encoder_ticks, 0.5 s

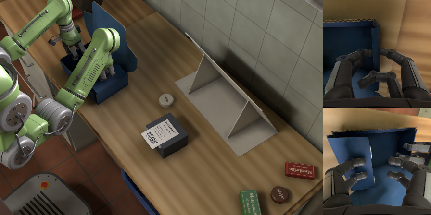R joints -8 -14 76 54 76 -137 -12, 507 -38 120, 6 41 -91, 15 90 41, 45, tips 18 -30 130, 18 31 131, -18 31 131, -18 -31 131. L joints -6 -7 71 45 58 -137 -40, 526 126 59, 0 -10 -99, 17 98 -10, 4, tips 19 9 140, 18 -11 135, -18 -41 146, -18 -23 90. Torso joints 752. Base. Camera -92 -913 1298, 43 39 -82, 67 -75 0
1959,1890,2910,2665,2912,493,1911,45,18,-30,130,18,31,131,-18,31,131,-18,-31,131,1980,1965,2851,2558,2703,494,1588,4,19,9,140,18,-11,135,-18,-41,146,-18,-23,90,752,0,0,2048

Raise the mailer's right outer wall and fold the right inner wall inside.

2159,1809,3039,2613,3105,359,1865,45,19,-31,131,18,31,131,-18,31,131,-18,-31,130,1981,1973,2839,2546,2704,498,1588,0,19,-5,132,18,4,126,-18,-41,146,-18,-18,100,752,0,0,2048
